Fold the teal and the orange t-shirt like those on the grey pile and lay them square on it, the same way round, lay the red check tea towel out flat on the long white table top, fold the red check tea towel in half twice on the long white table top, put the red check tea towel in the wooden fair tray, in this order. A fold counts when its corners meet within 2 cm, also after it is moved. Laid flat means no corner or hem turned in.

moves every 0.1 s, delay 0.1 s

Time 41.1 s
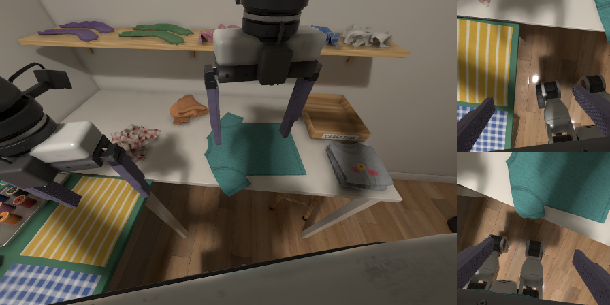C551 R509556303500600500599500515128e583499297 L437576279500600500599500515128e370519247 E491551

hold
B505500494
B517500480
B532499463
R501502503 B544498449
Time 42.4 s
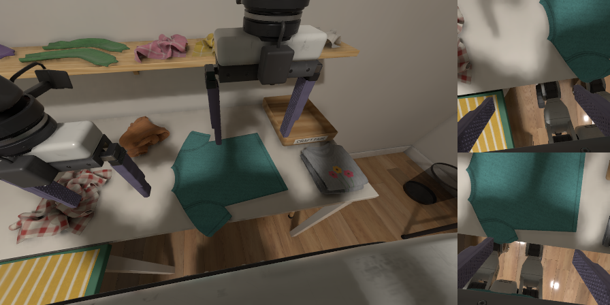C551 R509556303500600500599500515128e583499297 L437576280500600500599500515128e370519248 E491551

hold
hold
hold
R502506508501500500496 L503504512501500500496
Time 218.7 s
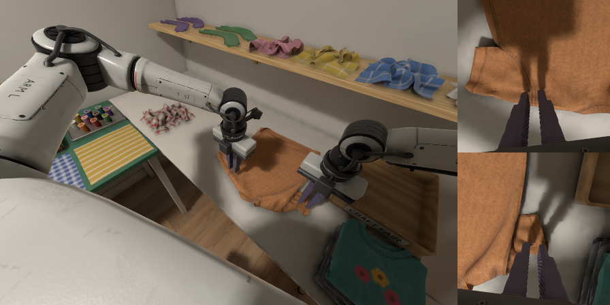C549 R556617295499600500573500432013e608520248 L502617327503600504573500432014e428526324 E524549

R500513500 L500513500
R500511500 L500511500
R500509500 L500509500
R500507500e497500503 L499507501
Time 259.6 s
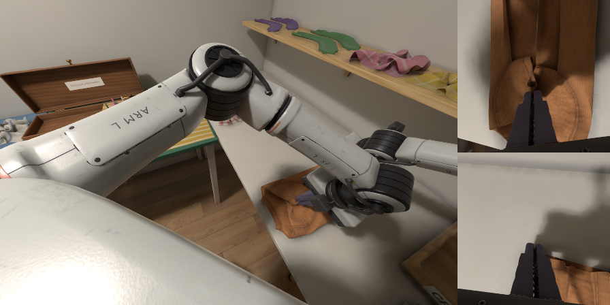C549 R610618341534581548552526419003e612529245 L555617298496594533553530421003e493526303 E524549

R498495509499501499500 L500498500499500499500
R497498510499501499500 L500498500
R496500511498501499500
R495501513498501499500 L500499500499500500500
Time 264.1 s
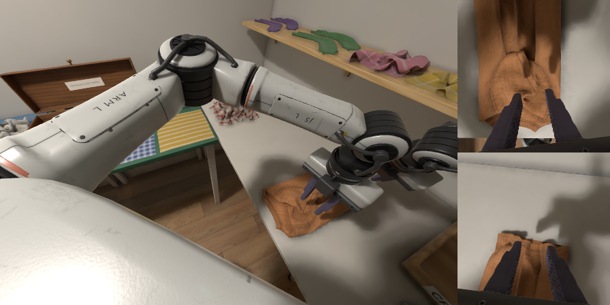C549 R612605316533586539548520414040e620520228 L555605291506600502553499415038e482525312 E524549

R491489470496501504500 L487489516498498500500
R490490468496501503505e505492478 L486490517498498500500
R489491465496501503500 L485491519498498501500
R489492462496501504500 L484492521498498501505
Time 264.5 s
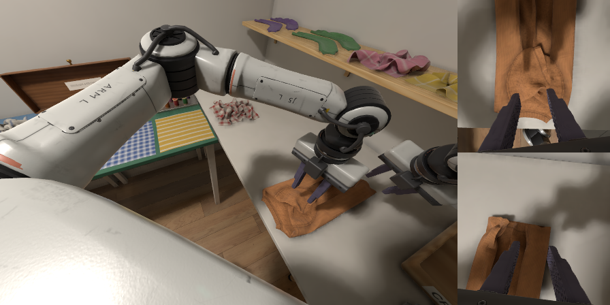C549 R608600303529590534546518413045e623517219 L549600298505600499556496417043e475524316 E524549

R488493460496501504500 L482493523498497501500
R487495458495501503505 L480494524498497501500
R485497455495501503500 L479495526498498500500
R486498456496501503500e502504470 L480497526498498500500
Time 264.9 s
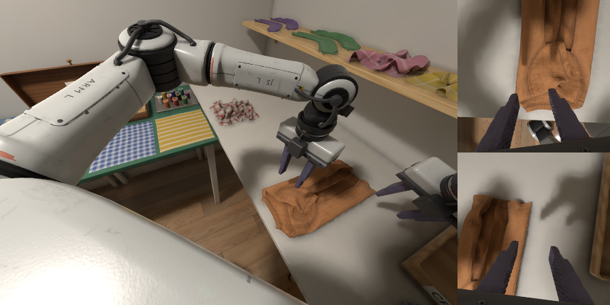C549 R603597285525593528544515412050e625518206 L541597308505600496559494419048e466523320 E524549

R491499472497501502500e501502482 L488499516
L496500505499500501503
L500500501500500501500
hold
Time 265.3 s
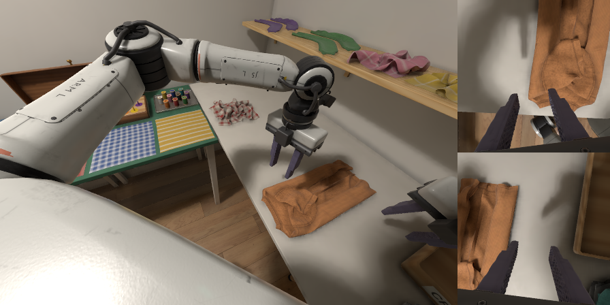C549 R599597275523594525543513411050e626520197 L537597314504600494560493420048e459524322 E524549

R500500500
hold
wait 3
R499500501 L499500500 B500500499
B500500497
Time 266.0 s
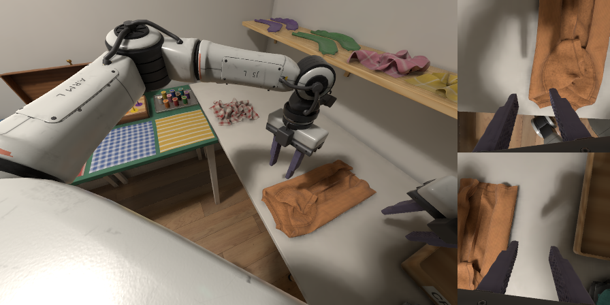C549 R599597275523594525543513411050e626520198 L537597314504600495560493420051e459524322 E524549

R500500502 L499500501 B500500496
R499500502 L498500501500499500500 B500500495
R498500503500499500500 L497500502 B500500493
R497500504 L496500502500499500500 B500500491
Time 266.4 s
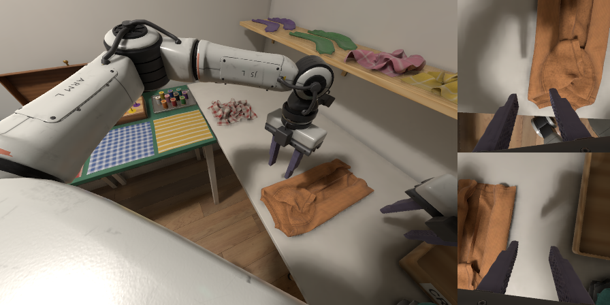C549 R599597276523594525543513411050e626519199 L536597314504600495561493421051e458524322 E524549

R497500505500499500500 L496500502500498500500 B500500490
R497500506500498500500 L495500503 B500500490
R496500507500498500500 L493500503500498500500 B500500489
R495500508500498500500 L492500503500498500500 B500500487
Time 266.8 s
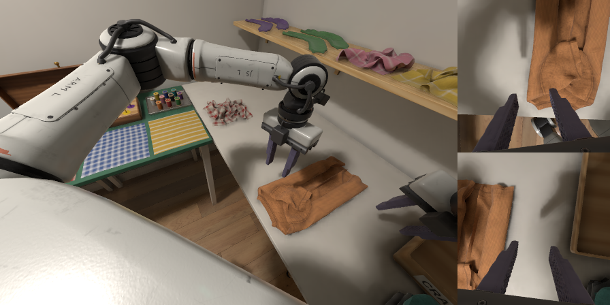C549 R598597278522594525545513412050e626518202 L534597315504600495562493422051e456523322 E524549

R495500508500498500500 L492500503500498500500 B500500485
R494500509500497500500 L491500503500498500500 B500500484
R493500510501497500500 L490500504500497500500 B500500484
R492500511501497501500 L489500505500497500500 B500500483
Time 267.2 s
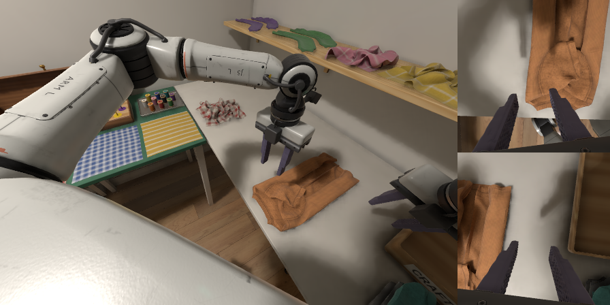C549 R595597282521594526549513414050e625517207 L530597317505600495565493424051e452523323 E524549

R492500512500497501500 L488500504500497500500 B500500482
R492500512500496500500 L487500504500496500500 B500500481
R491500513500496500500 L487500504499496500500e486497501 B500500480
R490500513500496500500 L486500504499497500500e488495500 B500500479
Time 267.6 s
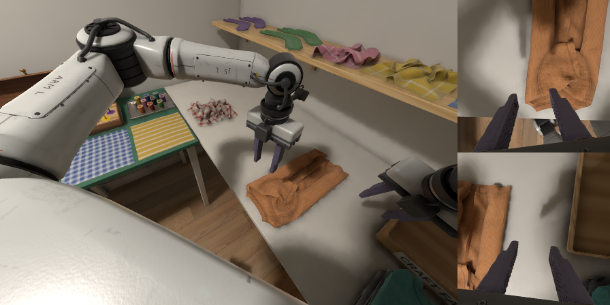C549 R592597287520594527553513416050e624516212 L525597318505600495569493428051e446523324 E524549

R489500513500496500500e494493516 L485500504500496501500e486498500 B500500478
R489500514500496500500 L485500504500496501500e485499500 B500500477
R488499515500496500500 L484500505500496500500e484499500 B500500477
R487500515500496500500 L483500505500496500500e482500500 B500500477
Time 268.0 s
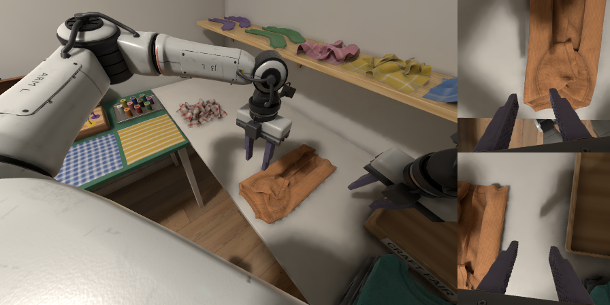C549 R587597293518594528558513419050e622513219 L518596320505600495573493432051e440522324 E524549

R486500515500495500500 L483500504500495500500 B500500477
R486500515501495500500 L483501503500495500500 B500500476
R486500515501496500500 L482500503500496500500 B500500475
R486500514500496500500 L482500504500495500500 B500500475
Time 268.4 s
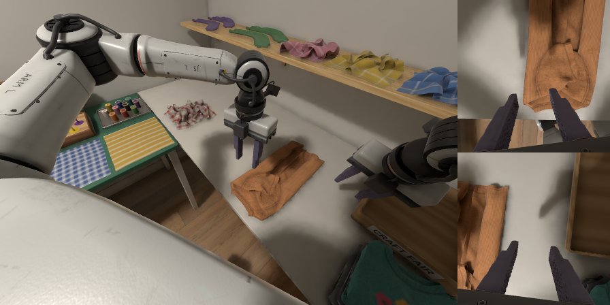C549 R581597300516594530563513424050e619512227 L511597322506600496578493437051e432522323 E524549

R485500514500495500500 L481500503500495501500 B500500476
R485500515500495500500 L481500502500495501500 B500500476
R484500514500495500500 L481500503500495500500 B500500475
R484500514500495500500 L481500502500496500500 B500500475
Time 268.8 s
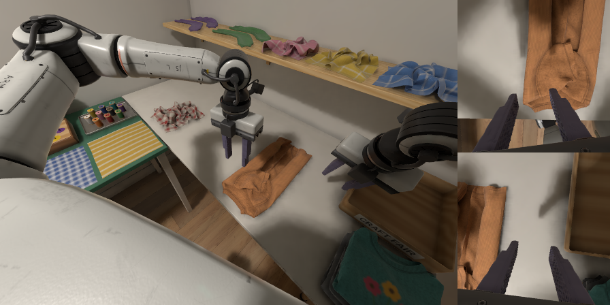C549 R574597306514594530568513428050e615512235 L503597323506600496582493443051e424522322 E524549

R484500514500495501500 L481500502500496500500 B500500476
R483500514500495501500 L481500501500495500500 B500500477
R483500513501495500500 L481500501500495500500 B500500477
R483500512501495500500 L482500501500495500500 B500500477
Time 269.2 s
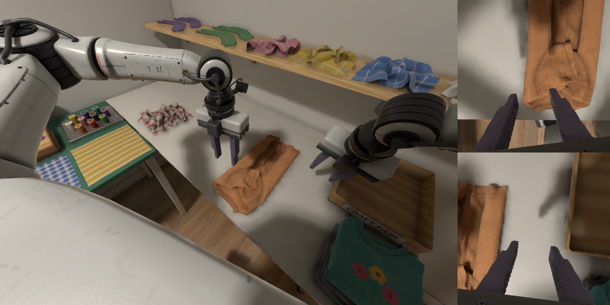C549 R567597312511594531574513434050e611512241 L494597324507600497586493449051e415523320 E524549

R484500512500495500500e489497513 L482500500499495501500 B500500477
R484500511500496500500 L482500499499496501500 B500500478
R484499511500496500500 L483500499500496500500 B500500478
R484500510500495500500 L483500499500496500500 B500500479
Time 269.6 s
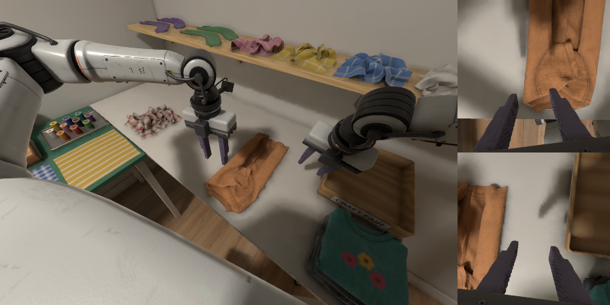C549 R560597317509594532578513439050e606511247 L486597324506600497589493455051e408524317 E524549

R484500510500495500500 L484500499500496500500 B500500480
R484500510500496500500 L484500499500495500500e484498491 B500500481
R484500509500496500500 L484500499500496500500 B500500482
R485500508501496500500 L485500499500496500500 B500500483
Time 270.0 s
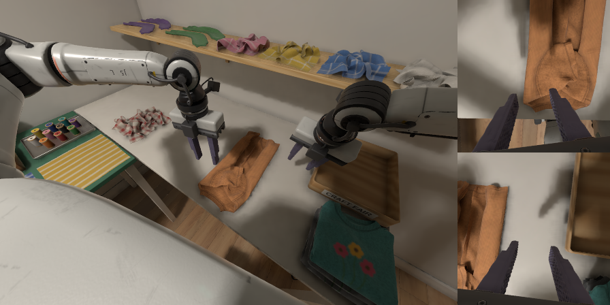C549 R553597322507594532582513444050e602512252 L479597323507600497592493462051e401524314 E524549

R486500508501497500500 L486500499500496501500 B500500484
R487500507500497500500 L487500498500497501500 B500500485
R488500506500497500500 L488500498500497500500 B500500486
R488499506500497501500 L488500498500497500500 B500500487
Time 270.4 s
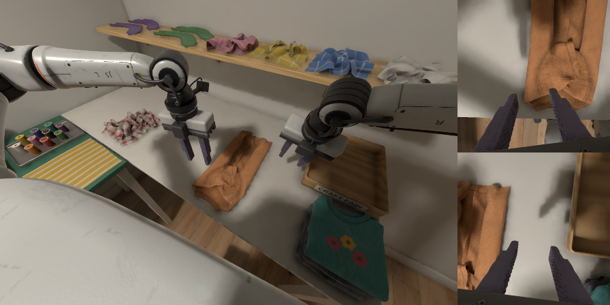C549 R547597325506594533585513449050e598512256 L473597323506600498594493466051e395525310 E524549

R489500505500497501500 L489500498500497500500 B500500489
R490500505500497500500 L490500498 B500500490
R491500504500498500500 L491500498500498500500 B500500491
R491500503500498500500 L492500499500498500500 B500500492
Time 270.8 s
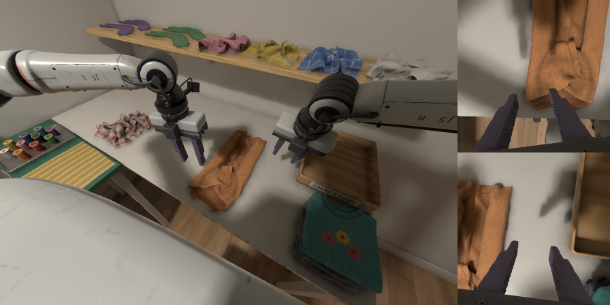C549 R542597327504594533587513452050e595513258 L468597322507600498595493470051e391526307 E524549

R493500503500498500500 L494500499500498500500 B500500494
R494500503500498500500 L494500499500498500500 B500500495
R495500503 L495500499 B500500496
R495500502 L496500499500499500500
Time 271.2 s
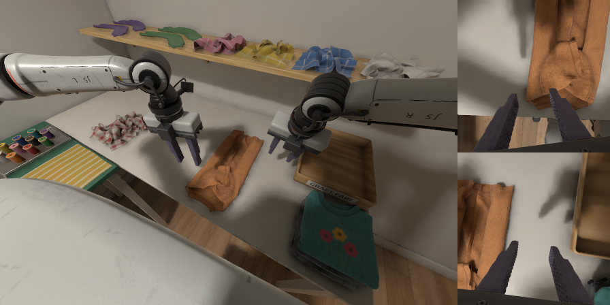C549 R539597328503594533588513455050e593514260 L466597321507600499596493473051e388527305 E524549

R496500501500499500500 L497500499
R497500501 L497500499
hold
L499500500
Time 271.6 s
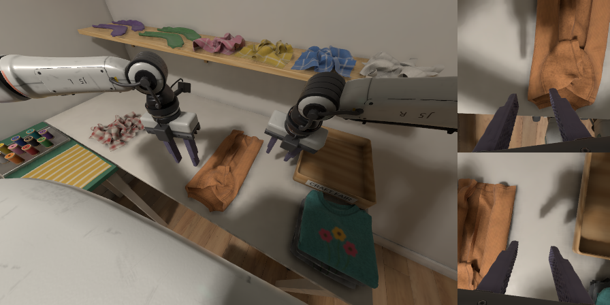C549 R537597329503594533589513456050e592514261 L464597321507600499596493474051e387527304 E524549

hold
L500500500500499500500
hold
hold
R500500499500502500500 L499500501500492500500
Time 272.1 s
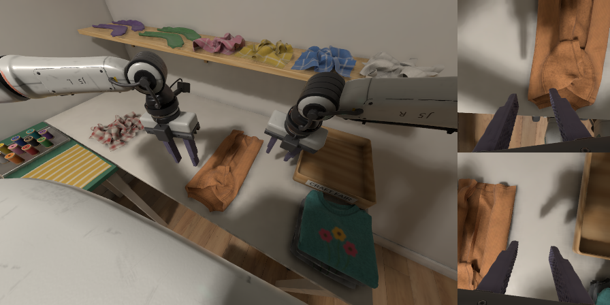C549 R537597329503594533589513456050e592514261 L464597321507600499596493474051e387527304 E524549

R499499498499504500500 L498499503500485501500
R499499497499504501500 L497499504499482501500
R499499497499504501500 L497499504499482501500
R499499497498504500500 L498499503500482501500
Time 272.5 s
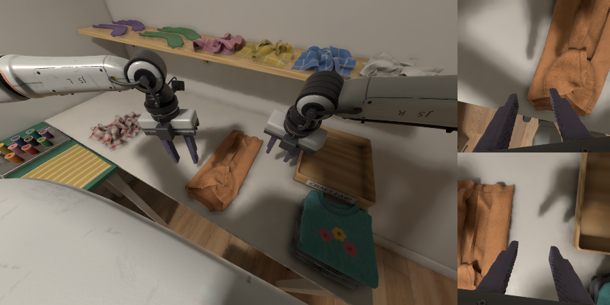C549 R537597328503595532586513451050e591514261 L463596322506600499600494496051e387527304 E524549

R499499497498504500500 L498499503500483501500
R499499496499504501500 L497500503499483501500
R499499496499504501500 L497499503499482500500
R499499497499504500500 L498499503500482500500
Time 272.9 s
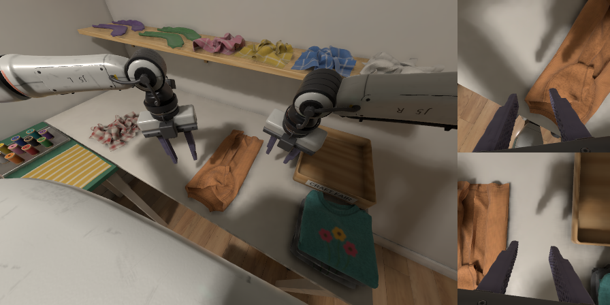C549 R537596327505595530583513445050e591513261 L462596324505600500597495522051e387527304 E524549

R498499497499504500500 L498500503500482501500
R498500496499504500500 L497500502500482501500
R499500495499504501500 L497499502499483501500e501496500
R498500495498504501500 L497499502499483501500
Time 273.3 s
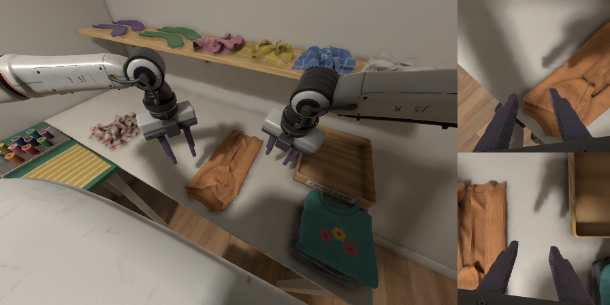C549 R536596325506596528579512440050e589512262 L461596325504600501588496548051e386528303 E524549

R498499496498504500500 L498499502500482501500
R498500496499504500500 L498500502500482501500
R498500496499504501500 L498500502499483501500
R499500496499504501500 L498500502499483501500
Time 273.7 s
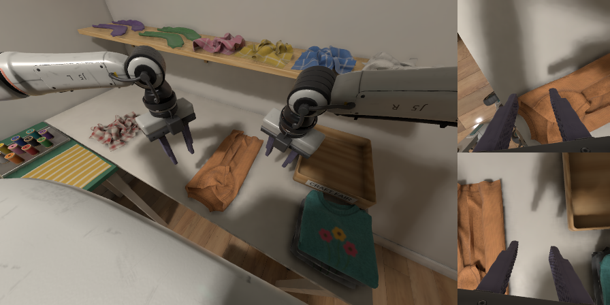C549 R535596323507596525575511435050e589512262 L460596326502600501571498570051e387527304 E524549

R499499495499504500500 L498500502500482501500
R498499495499504500500 L497500502500482501500
R498500495499504501500 L497500501500482500500
R498500496499504501500 L497500501500482500500
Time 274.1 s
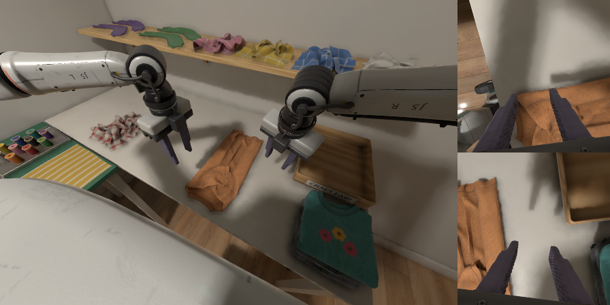C549 R535595321508597524571511430050e588512262 L459596326501600500550499587051e387527304 E524549

R498500495498505500500 L498500501499483501500
R498500495499505500500 L498500501499483501500
R498500495499506501500 L497500500500482500500
R498500494499506502500 L497500500500482500500e497497497
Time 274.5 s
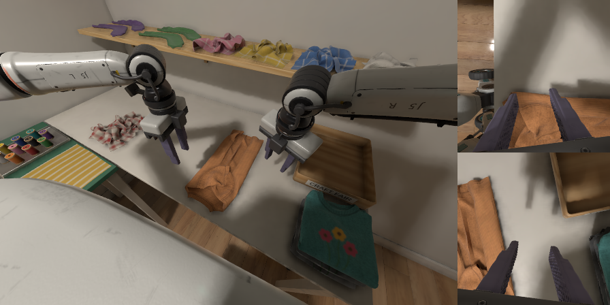C549 R534596319509597521566510425050e587511262 L458596327500600500525500597051e387527304 E524549

R497500494499506501500 L497500501500482500500
R498500495500506501500 L497500501500482500500
R497500494500507501500 L497500500500482500500
R497500494499507501500 L497500500500482500500
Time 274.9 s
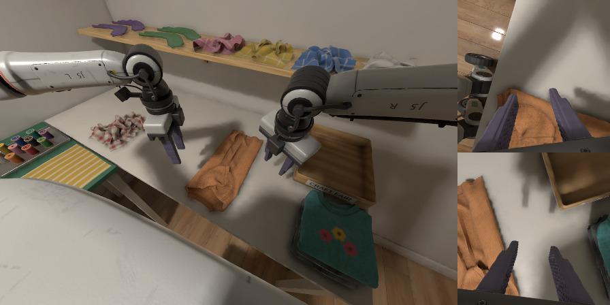C549 R533595316509598520558511419050e587511262 L457596327500600500497500600051e386526303 E524549

R497501494499506501500 L497500501500482500500
R497501493499506501500 L497501501500482500500
R497500493500506501500 L497501500500482500500
R496500493500506502500 L497501500500482500500
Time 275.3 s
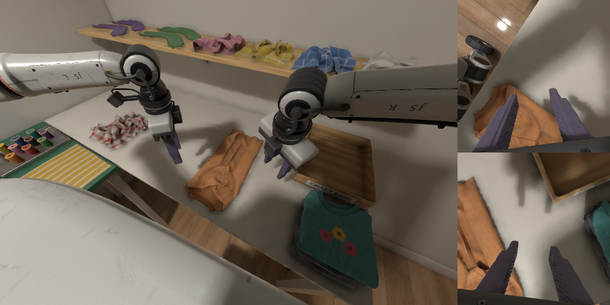C549 R531596313509598518549511414050e586510263 L455596327500600500470500595051e385527302 E524549

R496501493499506502500 L497500500500482500500
R496501493499507501500 L497500500500482501500
R496501493499507501500 L498501500500483501500
R496501493499506501500 L498501500500483500500
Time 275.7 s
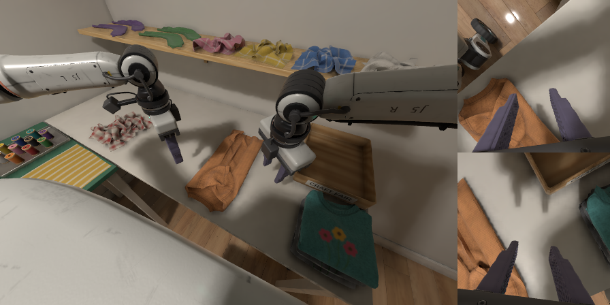C549 R530596310509598516540511409050e586510263 L454596327500600500445500584051e384528301 E524549

R496501493499506501500 L498501500500482500500
R496501493500506501500 L498501500500482500500e498498498
R496500493500506501500 L498500500500483500500
L499500500501489500500
